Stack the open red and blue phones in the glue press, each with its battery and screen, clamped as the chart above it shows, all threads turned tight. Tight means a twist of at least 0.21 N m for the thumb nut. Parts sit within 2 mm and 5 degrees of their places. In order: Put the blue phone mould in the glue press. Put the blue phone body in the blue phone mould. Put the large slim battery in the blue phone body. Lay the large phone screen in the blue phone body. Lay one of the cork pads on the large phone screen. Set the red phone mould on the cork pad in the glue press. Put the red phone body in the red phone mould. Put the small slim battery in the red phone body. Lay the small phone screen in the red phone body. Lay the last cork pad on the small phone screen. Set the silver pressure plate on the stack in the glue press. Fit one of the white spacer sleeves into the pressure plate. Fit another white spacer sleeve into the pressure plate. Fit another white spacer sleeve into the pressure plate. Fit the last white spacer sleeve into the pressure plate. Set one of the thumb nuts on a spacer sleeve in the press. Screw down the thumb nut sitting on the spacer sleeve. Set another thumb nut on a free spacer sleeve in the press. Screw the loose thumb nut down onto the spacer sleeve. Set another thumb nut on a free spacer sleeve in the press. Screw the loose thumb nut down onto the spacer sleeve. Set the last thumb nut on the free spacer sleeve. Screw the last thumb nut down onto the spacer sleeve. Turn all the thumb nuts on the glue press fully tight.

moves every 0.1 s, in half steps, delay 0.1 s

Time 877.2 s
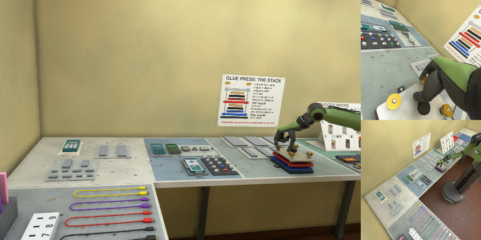C513 R628598559492600495428498570025t515518625i516570625m506543575r490540566e723553531

Ri497510501
R503502507i496510500
Ri496511500
hold
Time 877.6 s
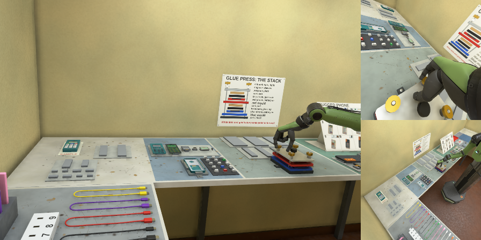C513 R628598559492600495429497570027t515518625i515575626m506543575r490540566e723553531

hold
hold
Ri500499500
Ri500497500
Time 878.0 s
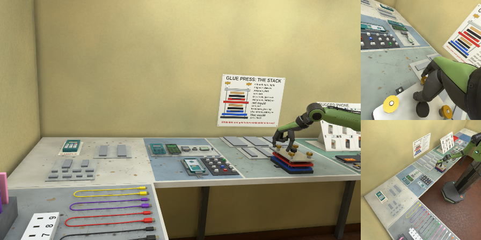C513 R629598560492600495429498570031t515518625i513584626m506543575r490540566e723553532

Ri501495500
Ri501494499
Ri501492499
Ri501492499
